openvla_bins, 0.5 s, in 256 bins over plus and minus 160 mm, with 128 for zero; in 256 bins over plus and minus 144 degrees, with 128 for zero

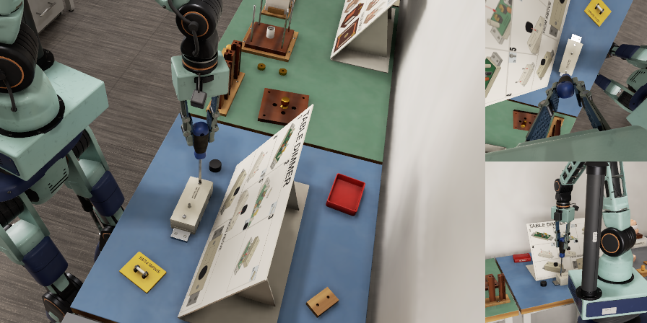R -89 -59 950, -7 65 76, -95 18 -24, 31. Base. Camera 1750, 7 -65 -76

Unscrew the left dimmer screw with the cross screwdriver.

131 127 129 132 93 88 1 128 128 128
